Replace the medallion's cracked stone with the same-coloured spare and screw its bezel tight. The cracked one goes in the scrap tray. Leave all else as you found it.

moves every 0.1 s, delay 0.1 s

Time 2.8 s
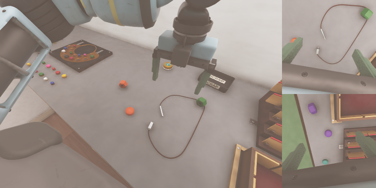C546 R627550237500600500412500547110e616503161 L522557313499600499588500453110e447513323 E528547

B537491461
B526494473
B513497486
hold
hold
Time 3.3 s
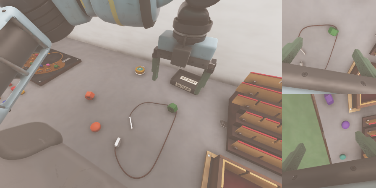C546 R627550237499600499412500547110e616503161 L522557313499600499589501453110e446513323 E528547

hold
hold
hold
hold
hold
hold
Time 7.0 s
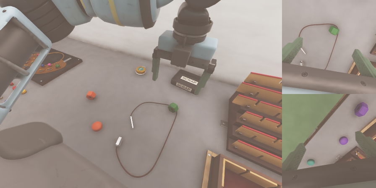C546 R634566240487599506412491454110e626541166 L522557313499600500588500453110e447513324 E528547

R496493513499487495500e503496515
R497493512499488495500e503493516
R497493511499490496500e502492513
R498493510499491496500e502493512
R498493508499492496500e501493510
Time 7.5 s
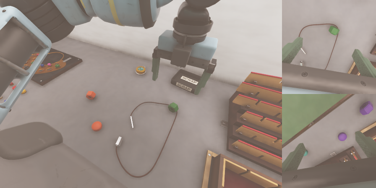C546 R632562247494600502423497436110e628537174 L522556313499600500588500453110e447513324 E528547

R499494506499493497500e501493509
R499494505499495497500
R499496504499496498500
R499497503500497498500
R500498502
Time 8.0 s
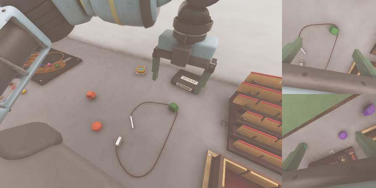C546 R632559250499600500431499428110e628534179 L522556313499600500588500453110e447513324 E528547

hold
R500500500500500500500
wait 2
R503501506500500500460
R505502514500500500460
R508504522500500500460
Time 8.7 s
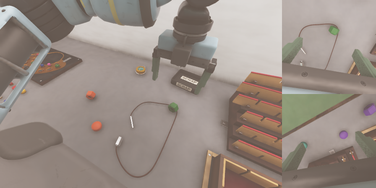C546 R632558251500600500431500427108e628534180 L522556313499600500588500453110e447513324 E528547

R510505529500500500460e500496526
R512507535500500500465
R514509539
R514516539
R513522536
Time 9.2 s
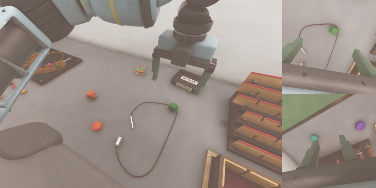C546 R638562268500600500431500427044e628533195 L522556313499600500588500453110e447513324 E528547

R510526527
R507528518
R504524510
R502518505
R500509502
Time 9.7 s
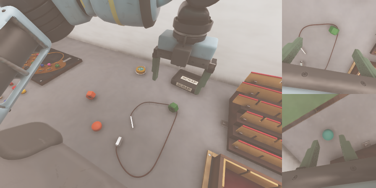C546 R643576281500600500431500427044e626538207 L522556313499600500588500453110e447513324 E528547

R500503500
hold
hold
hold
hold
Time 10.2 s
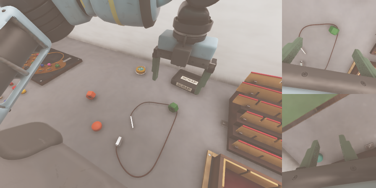C546 R643577281500600500431500427044e626539207 L522556313499600500588500453110e447513324 E528547

R499500505502500503500
R499500510506501506500e500498503
R499500516509501509500
R500500519512502511500
R499500523513502513500
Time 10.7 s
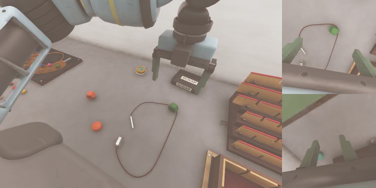C546 R642577286490599510431500428044e625539208 L522556313499600500588500453110e447513324 E528547

R500499523513501513500
R499499523513501513500
R498501521513502513500
R498502516511502510500
R498503511508501507500
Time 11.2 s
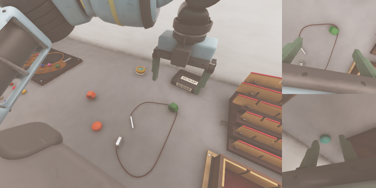C546 R642578297469590531429499430044e624543212 L522556313499600500588500453110e447513324 E528547

R498502505
R499501502501500501500
hold
hold
R499503502501502500500
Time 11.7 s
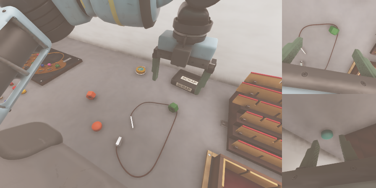C546 R641579300463585538428500431044e624545213 L522556313499600500588500453110e447513324 E528547

R497507505501504501500
R495512509501505501500
R494514511501505501500
R495513509
R496510506
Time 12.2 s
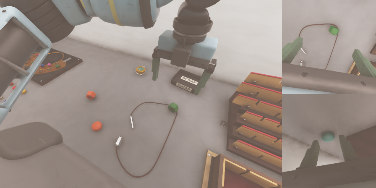C546 R639584304465584542423500436044e624549212 L522556313499600500588500453110e447513324 E528547

R498505504
hold
hold
hold
R500500500500500500470
hold
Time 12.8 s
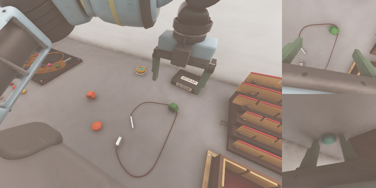C546 R638586305465584542423500436044e623549213 L522556313499600500588500453110e447513324 E528547

hold
hold
R500498499
R501495498
R503490496
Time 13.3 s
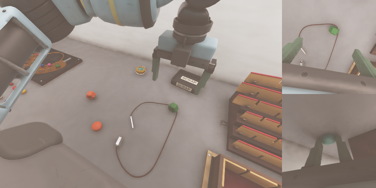C546 R638585305465584542423500436030e623549213 L522556313499600500588500453110e447513324 E528547

R506486493
R506486493
hold
hold
hold
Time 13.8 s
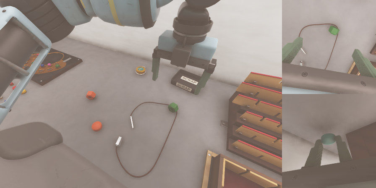C546 R640580303465584542423500436030e624547212 L522556313499600500588500453110e447513324 E528547

hold
R500494491e504495490 L498500504500504500466
R500488481 L496501508500508500500
R500480471 L494502512500512500500
R496475464 L493502515500515500500
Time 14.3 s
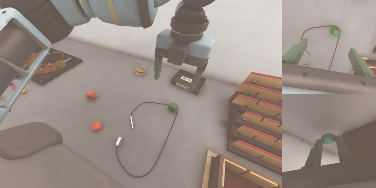C546 R640575295465584542423500436030e626545204 L520557316499600500583500444076e445514324 E528547

R490471460 L492502520500519500500
R483470460499501500500 L491502523501522500500
R474471465499502501500 L490502524501523500500
R466472472500503501500e501490465 L489502524500523500500e490505503
R457476482500504501500e499490473 L489503523500523500500e491503501
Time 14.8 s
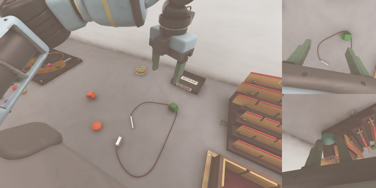C546 R631561277467584543421500438030e628542186 L516558327500600500558500419076e442518326 E528547

R451481491500504501500 L489503523501523500500
R448487500500504501500 L490503524501523500500
R447491506500504500500 L490503524500524500500
R447494512500504500500 L490503524500524500500
R448497515500505500500 L490503524500523500500
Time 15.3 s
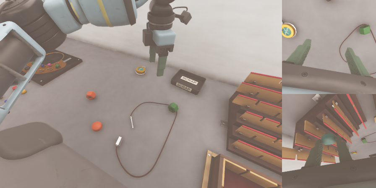C546 R605553275471584546416501445030e628539179 L510560340500600500518500402076e437521327 E528547

R449500518500505501500e500497528 L490504524501523500500
R450502520500504501500e498495535 L490505523501523500500
R451503523500504500500e497497539 L490505523500523500500
R452505524500505500500e494497543 L490506523500523500500
R453507525500505500500e491497545 L490508523501523500500
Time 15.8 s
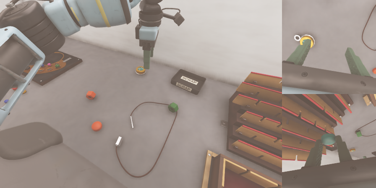C546 R577553286475584548412500453030e628538196 L505562352500600500475500403076e434524328 E528547

R453508526500505500500e487497548 L490509522501523500500
R454509528500505500500e484497548 L490510522500523500500
R456510529500505500500e481498547 L491511521500524500500
R457512530500504501500e477499546 L492514520501524500500
R458513530500504500500 L493517517501523500500
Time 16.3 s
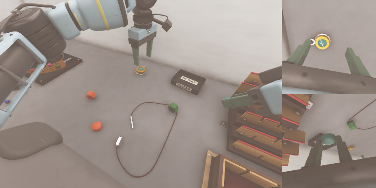C546 R550559303479584550408500462030e618536227 L499568365500600500432500426076e434528328 E528547

R459514531501505500500 L494517513500520500500
R460516532501505500500 L495516510500517500500
R462518533500505500500 L498514506501514500500
R464521534500505500500e465505534 L499510503501510500500e498501500
R467524535501504500500e466507529 L499505501500505500500
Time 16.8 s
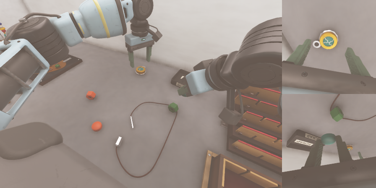C546 R530567318483584551405500469030e604538245 L497576370500600500414500448076e433531328 E528547

R470525535501503500500e465510526
R477526532500503500500e470512520
R486526527e477512514
R494523515
R499517505
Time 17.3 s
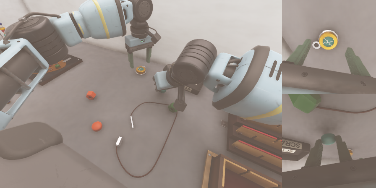C546 R517582335486584552403500474030e586544259 L497577370500600500413500450076e433531328 E528547

R502512500
R502508500
R501504500
hold
hold
R500503500500501500516
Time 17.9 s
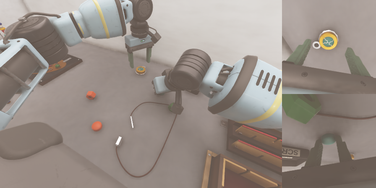C546 R517585335486584553403500474030e586546258 L497577370500600500413500450076e433531329 E528547

hold
hold
hold
R501497500 L501502500
R500492500 L502506500500499500500
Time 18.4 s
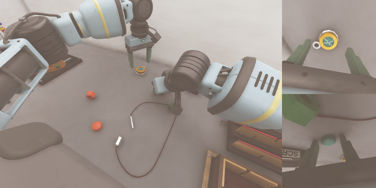C546 R517586335486584553403500475046e586546258 L497577370500600500413500450076e433531329 E528547

R500487500 L502511499500498500500
R500482500 L501516499500497500500
R500481500 L500516500500497500500
R500484500 L500512500500498500500
R500490500 L500508500500498500500
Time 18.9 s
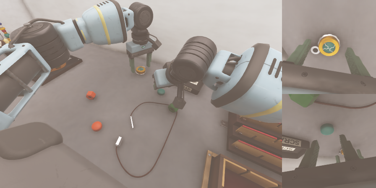C546 R517578335486584553403500475046e586543259 L498583370500600500415500447076e433534329 E528547

hold
R500499500
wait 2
R500500500500499500534 L500500500500500500460
L500500500500500500460
L500500500500500500460
